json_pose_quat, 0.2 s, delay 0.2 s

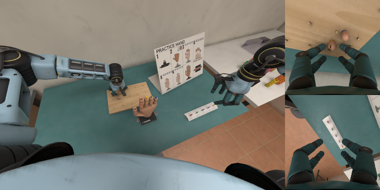R 390 -318 201, 0 0 -100, 100 -4 0, 45, tips 19 -31 131, 19 31 131, -19 31 131, -19 -31 131. L 494 210 42, 23 20 -95, -64 77 0, 33, tips 19 25 131, 19 -24 131, -19 -24 131, -19 25 131. Base. Camera 124 7 567, 55 6 -83, 10 -99 0
{"right": {"position": [0.390, -0.318, 0.201], "rotation": [0.001, 0.722, 0.692, 0.001], "gripper": 0.045, "thumb": [0.019, -0.031, 0.131], "index": [0.019, 0.031, 0.131], "middle": [-0.019, 0.031, 0.131], "ring": [-0.019, -0.031, 0.131]}, "left": {"position": [0.494, 0.210, 0.042], "rotation": [0.142, -0.336, 0.930, 0.054], "gripper": 0.033, "thumb": [0.019, 0.025, 0.131], "index": [0.019, -0.024, 0.131], "middle": [-0.019, -0.024, 0.131], "ring": [-0.019, 0.025, 0.131]}, "base": [0.000, 0.000, 0.000]}

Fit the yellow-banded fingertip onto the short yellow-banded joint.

{"right": {"index": [0.019, 0.032, 0.131], "middle": [-0.019, 0.032, 0.131]}, "left": {"position": [0.494, 0.209, 0.039], "rotation": [0.142, -0.335, 0.930, 0.053], "middle": [-0.019, -0.023, 0.131], "ring": [-0.019, 0.024, 0.131]}}
